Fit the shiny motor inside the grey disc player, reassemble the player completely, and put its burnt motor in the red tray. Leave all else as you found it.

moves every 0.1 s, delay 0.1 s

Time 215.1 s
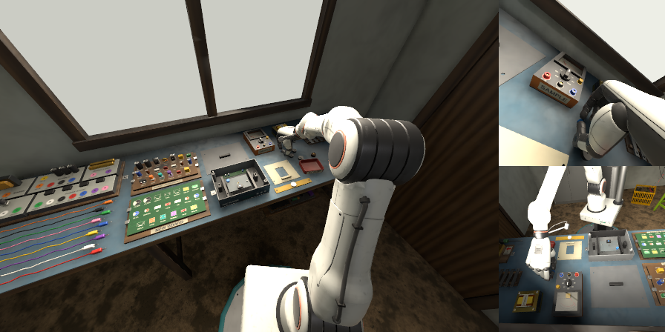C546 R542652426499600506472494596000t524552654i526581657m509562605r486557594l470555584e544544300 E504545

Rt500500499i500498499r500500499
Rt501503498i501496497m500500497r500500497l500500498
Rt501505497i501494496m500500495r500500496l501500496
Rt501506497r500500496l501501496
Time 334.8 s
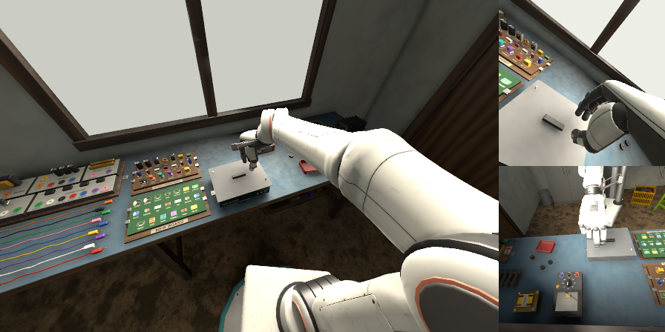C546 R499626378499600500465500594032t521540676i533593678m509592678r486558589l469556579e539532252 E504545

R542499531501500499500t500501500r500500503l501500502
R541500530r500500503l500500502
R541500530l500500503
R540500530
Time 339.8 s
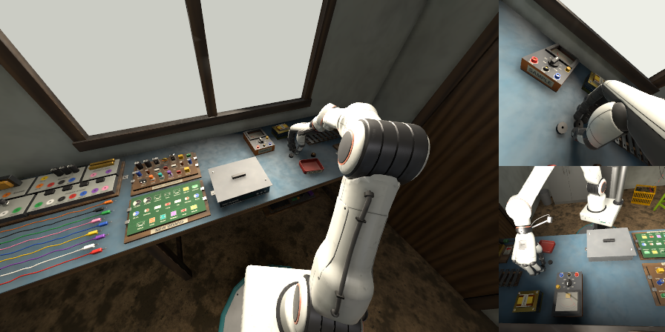C546 R558647426500600500464500593018t522543677i534581678m508584678r486557594l470555585e551547303 E504545

Rt500509498i499499499m500497499r500500498l500501498
Rt501512497i499498499m500495498r500500496l501501496
Rt501512497i499496499r500500496
Rm500495498r500500496l501501496
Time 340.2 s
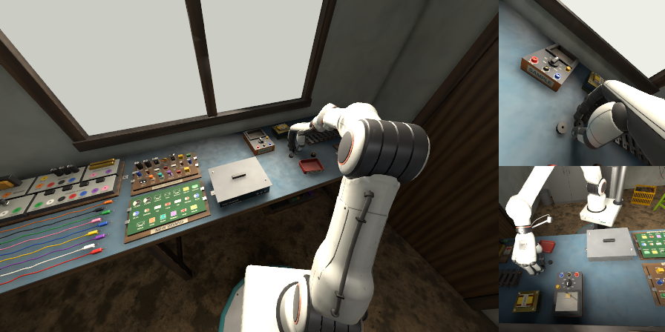C546 R558647426500600500464500593015t522546677i533581678m509584678r486557591l470556582e551547303 E504545

Ri499495498r500500496l501501496
Rr500500496
Rr500501496l500501497
R500496499r500501496l500501497
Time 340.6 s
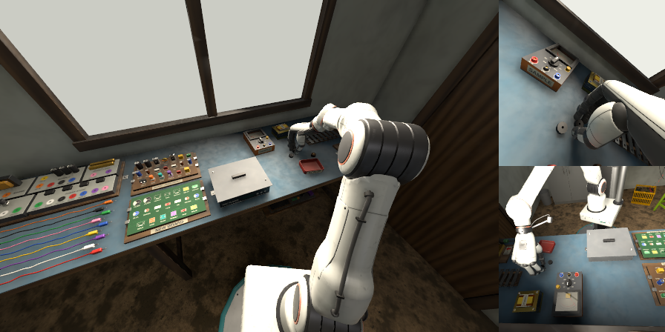C546 R558647426500600500464500593015t522546677i533580677m509583678r486557587l470557578e551547303 E504545

R500489499
R499480499r500501496l500501497
R497473498
R492467495
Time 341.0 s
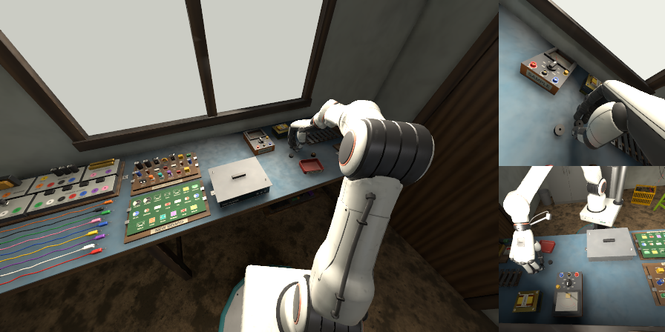C546 R557642425500600500464500593015t522546676i533580678m509583678r486558582l469559574e550546302 E504545

R486462491r499502498l500501499
R477464487
R467471482
R459481478
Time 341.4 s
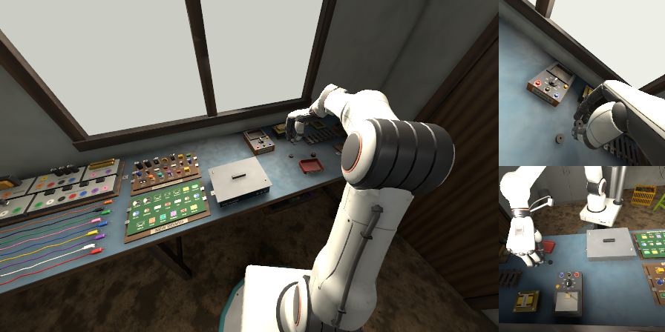C546 R549627421500600501464499593015t522546676i533580678m509583678r486560580l469560572e547541294 E504545

R456490477
R454497476
R454499475
R455499475
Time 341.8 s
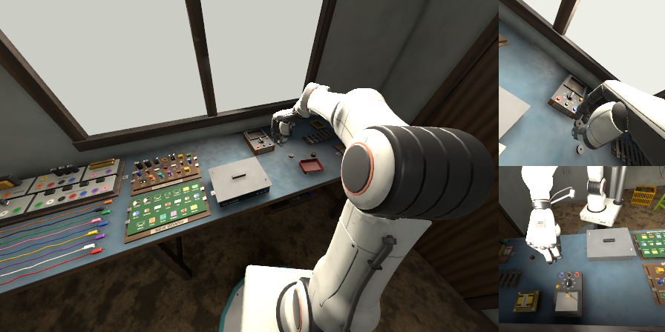C546 R530623411500600500465500594015t522546676i533580678m509583678r486560580l469560572e540536283 E504545

R455499475
R454499475
R455499476
R454499475
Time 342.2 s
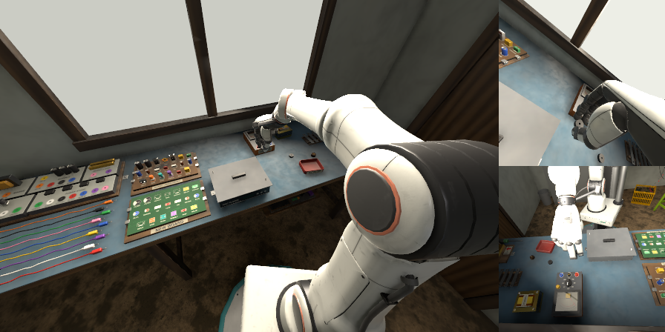C546 R510623401501600501465500594015t522546676i533580678m509583678r486560580l469560572e537534273 E504545

R454499475500499501500
R455499475
R455499476
R455499476
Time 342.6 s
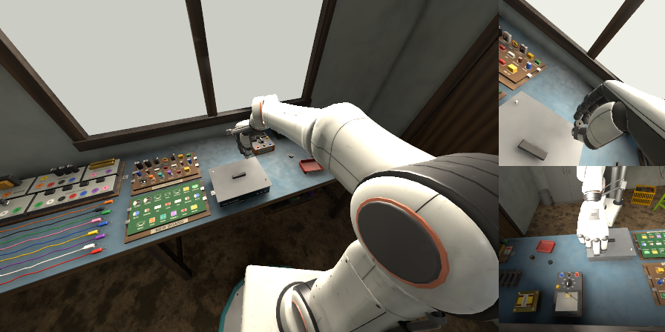C546 R490623390501600501464499593015t522546676i533580678m509583678r486560580l469560572e536533265 E504545

R456499476
R459500477
R462500479
R467501481
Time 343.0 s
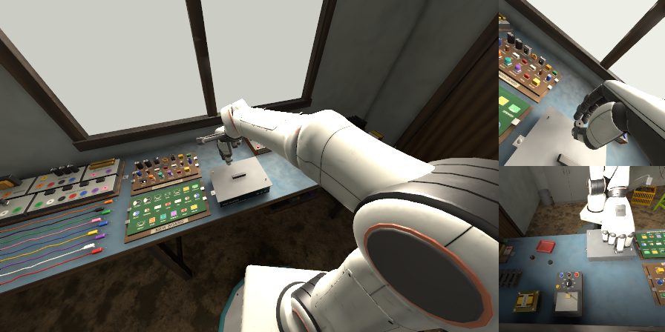C546 R471623380501600501464499593015t522546676i533580678m509583678r486560580l469560572e535533263 E504545

R471503484
R477505487
R483507490
R490509494
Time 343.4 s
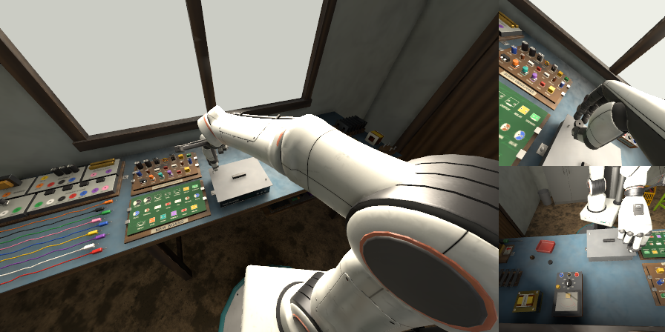C546 R459625374501600501464499593015t522546676i533580678m509583678r486560580l469560572e534533263 E504545

R496510497
R500507499
hold
hold
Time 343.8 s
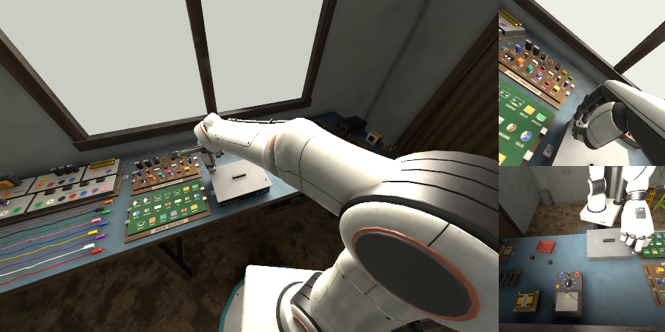C546 R457629373501600501464499593015t522546676i533580678m509583678r486560580l469560572e532533265 E504545

R501499499
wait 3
Rt500510498i500496499m500495498r500501499
hold
R502499500
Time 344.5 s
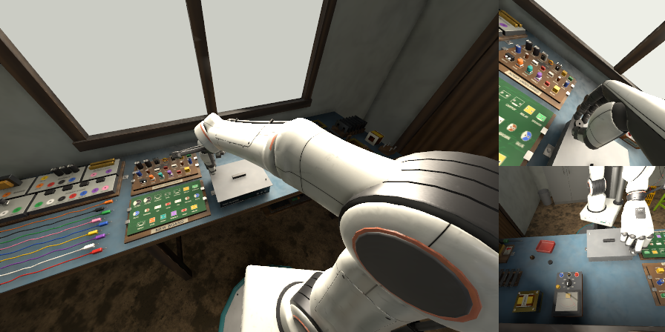C546 R457629373500600501464499593014t522546677i534580678m509583678r486561579l469560572e533533264 E504545

hold
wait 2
R501500500
R501501500499500500500
R501502500
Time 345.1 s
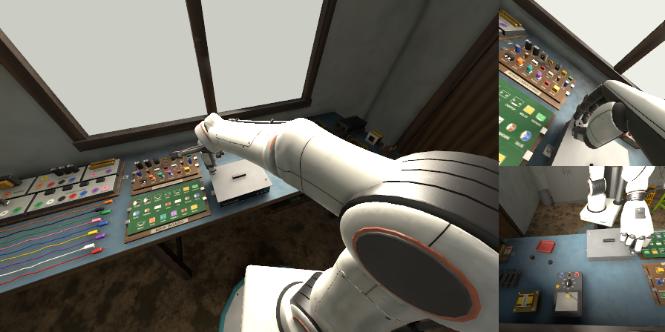C546 R457629373500600501464499593014t522546677i534580678m509583678r486561579l469560572e532533265 E504545

R501502499
R501502499
R501502499
R501499499
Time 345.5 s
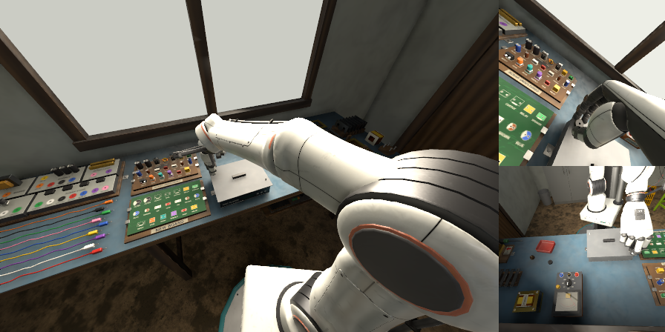C546 R457630373500600500464500593014t522546677i534580678m509583678r486561579l469560572e532533265 E504545

hold
hold
hold
hold
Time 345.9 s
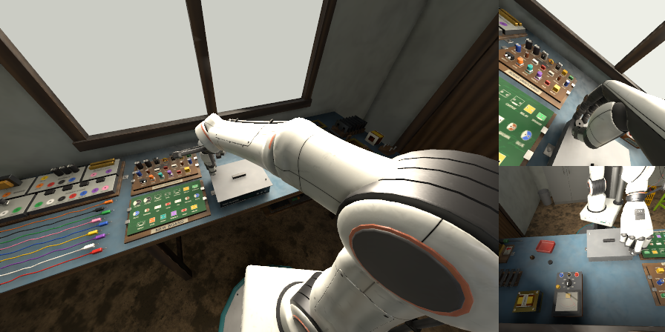C546 R457630373500600500464500593014t522546677i534580678m509583678r486561579l469560572e532533265 E504545

hold
R502499500t500506498i499498499m500496498
R503499500
R502500501t500507498
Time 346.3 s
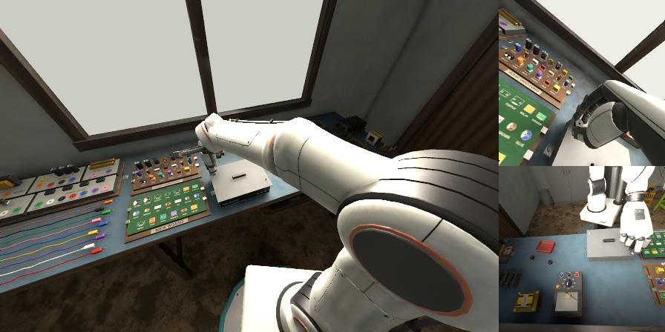C546 R457630373500600500464500593015t522546677i534580678m509583678r486561579l469560572e532533265 E504545

hold
R500500500
hold
R500500499
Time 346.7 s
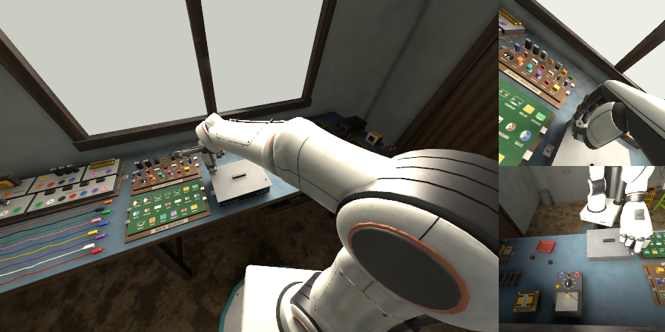C546 R457630373500600500464500593015t522546677i534580678m509583678r486561579l469560572e532533265 E504545

R500500498t500508498i499497499
Rt501509498m500495498
R502500498t501510498i499496499
hold
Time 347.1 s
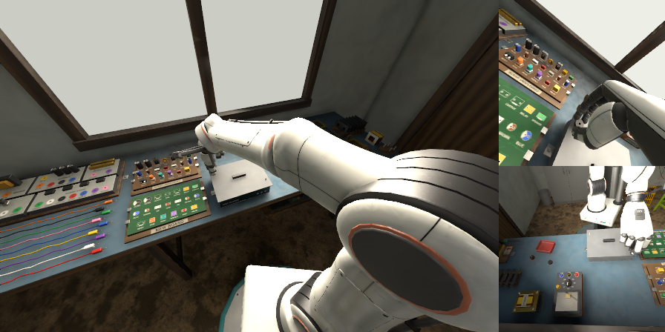C546 R457630373500600500464500593015t522546677i534580678m509583677r486561579l469560572e532533265 E504545

R503500499
R503499500
R502500501
R502500502
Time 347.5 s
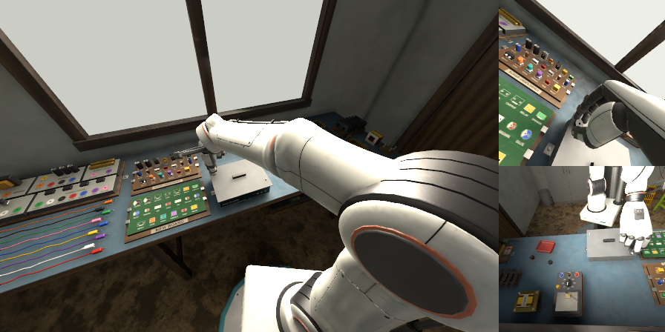C546 R458630373500600500464500593014t522546677i534581678m509584678r486561579l469560572e532533265 E504545

R501499502
R500500502
R499500501
R499500500
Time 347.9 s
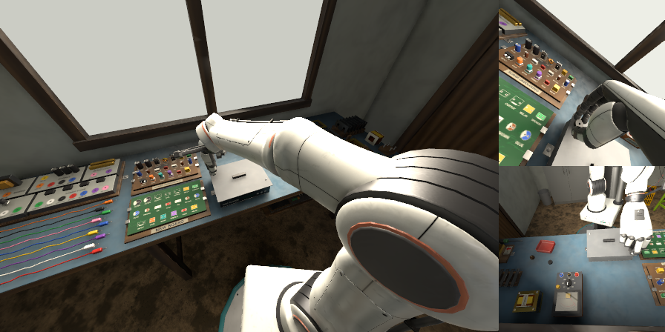C546 R457630373500600500464501593014t522546677i534580678m509583678r486561579l469560572e532533265 E504545

R501499499
R502499499
hold
hold
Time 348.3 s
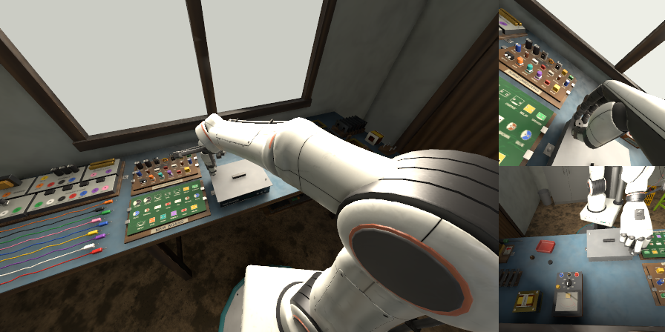C546 R457630373500600500464500593014t522546677i534580678m509583678r486561579l469560572e532533265 E504545

hold
R501497500
R501496500
hold
hold
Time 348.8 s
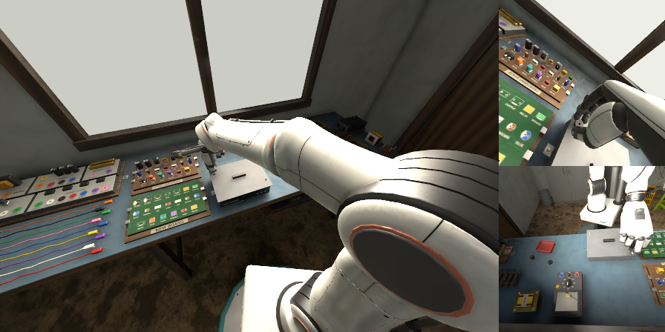C546 R457629373500600500464500593014t522546677i534580678m509583678r486561579l469560572e532533265 E504545

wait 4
R501500499500500501500
R501501499t499510497
R501502500
R501502500
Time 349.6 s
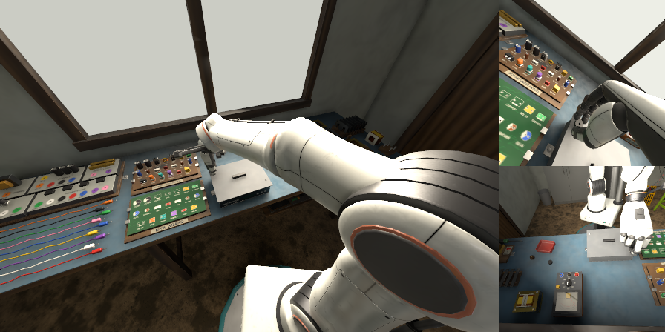C546 R457629373500600500464500593014t522546677i534580678m509583678r486561579l469560572e532533265 E504545

R501502499
R501499499
hold
hold
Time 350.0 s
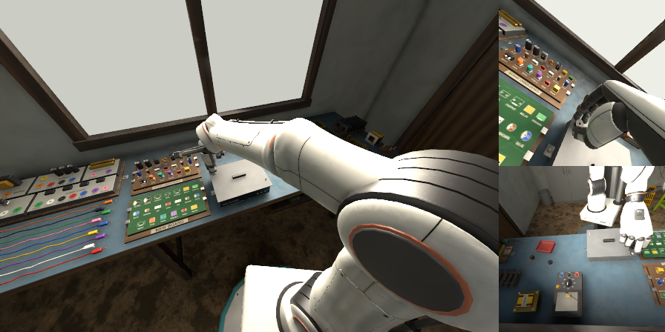C546 R457630373500600500464500593014t521546677i534580678m509584678r486561579l469560572e532533265 E504545

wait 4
R502500499
R503500499
R503500500
hold
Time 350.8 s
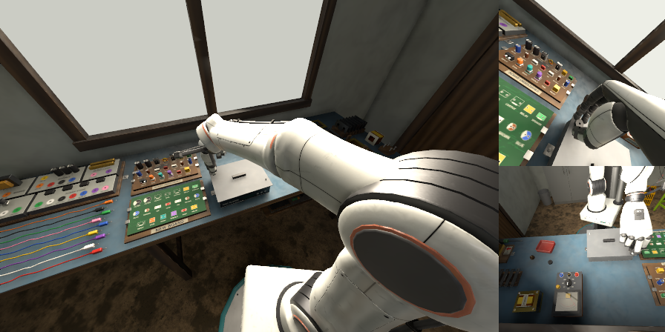C546 R457630373500600500464500593014t521546677i534580678m509584678r486561579l469560572e532533265 E504545

R500500500
hold
R499500500
R499500499
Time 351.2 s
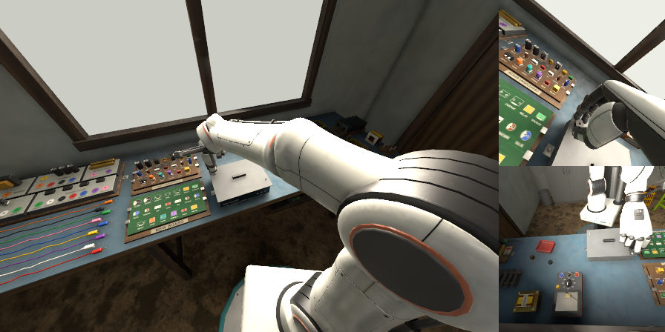C546 R457630373500600500464500593014t521546677i534580678m509584678r486561579l469560572e532533265 E504545

R500500498t502510497m499495498
hold
R502499498
R503499498
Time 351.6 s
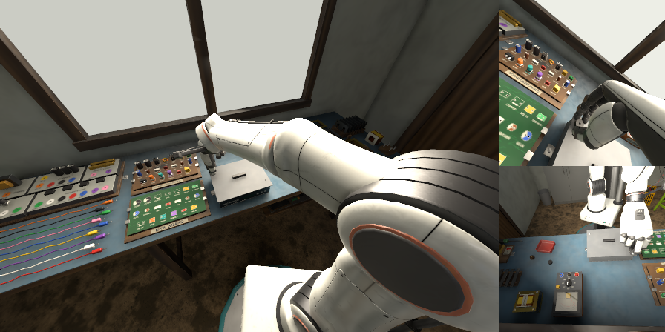C546 R457630373500600500464500593014t522547676i534581678m508584678r486561579l469560572e532533265 E504545

R503500500
R503500501
R502500502t500509498
hold
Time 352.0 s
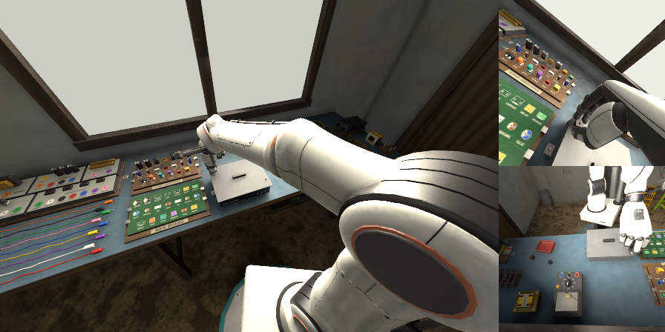C546 R458630373500600500464500593014t523547676i534581678m508583678r486561579l469560572e533533265 E504545

R500500502
hold
R500499500
R501500499
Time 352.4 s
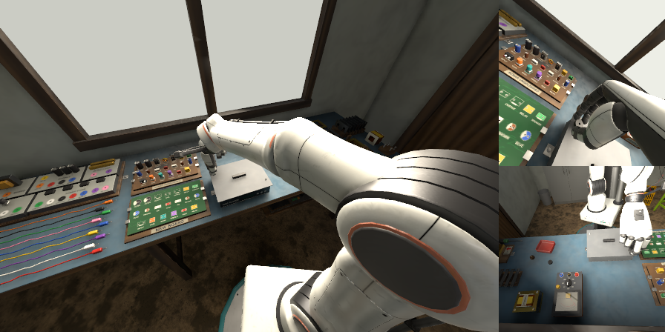C546 R457630373500600500464500593014t523546677i534580678m508583677r486561579l469560572e532533265 E504545

hold
hold
hold
hold
R501501499
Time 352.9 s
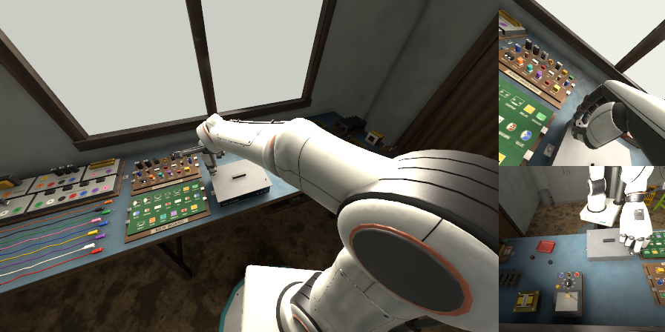C546 R457630373500600500464500593014t523546677i534580678m508583677r486561579l469560572e532533265 E504545

R501502499501500499500
R501503500
R501502500t499510498
R501502500
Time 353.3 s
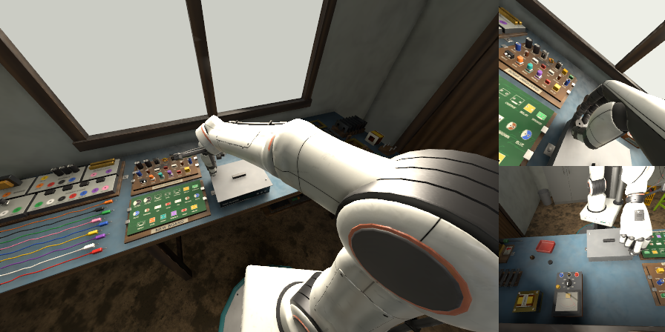C546 R457631373501600500464500593014t523546677i534580678m508582677r486561579l469560572e532533265 E504545

Rt498510497m500498499
R501499500
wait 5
R501499501t499505499i500498499m500499500
Rt500499500i500499500m500499500
Ri500501500m500501500
Rt500499500i500502500m500502500
Rt500499500i500503500m500503500
